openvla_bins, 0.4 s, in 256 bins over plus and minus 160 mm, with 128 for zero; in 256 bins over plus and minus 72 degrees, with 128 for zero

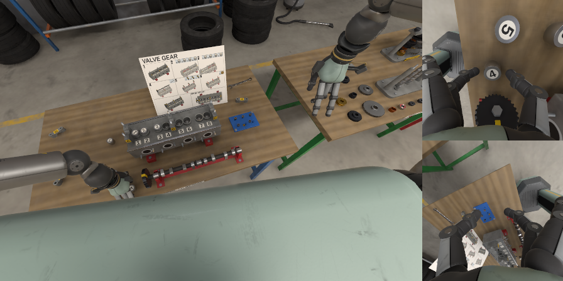R 381 -178 610, 0 45 89, -4 89 -45, 42, tips 0 -31 145, 23 102 129, 0 29 147, -23 102 129. L -363 215 734, 1 44 90, -30 -86 42, 48, tips 0 34 145, 23 -98 133, 0 -32 146, -23 -103 129. Base. Camera 783, 0 -44 -90

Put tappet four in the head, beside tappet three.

128 128 128 128 128 128 85 128 128 128 128 128 128 128 128 128 128 128 128 128 128 128 128 128 128 77 128 122 128 128 127 127 128 133 128 128 128 128 128 128 128
